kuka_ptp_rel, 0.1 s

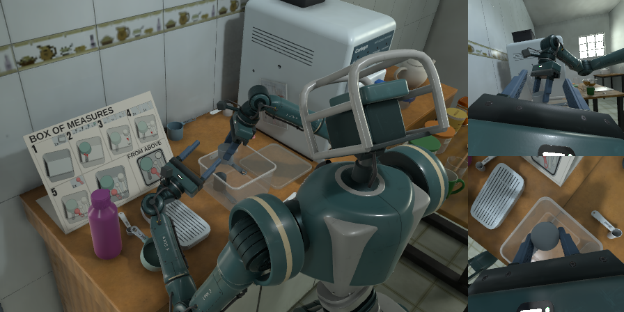R joints 74 14 -60 86 -109 90 -2, 525 24 157, 18 36 -91, 91 -42 1, 48. L joints 11 19 2 107 -57 62 -90, 454 133 227, 26 -88 39, -85 -40 -33, 72. Torso joints 329. Base. Camera -424 603 956, 68 -44 -59, -50 -86 6

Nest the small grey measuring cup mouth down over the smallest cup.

R: PTP_REL {A1 -1.21, A2 -0.32, A3 -0.54, A4 -0.31, A5 -1.31, A6 -1.06, A7 -0.07}
R: GRIP(40.2)
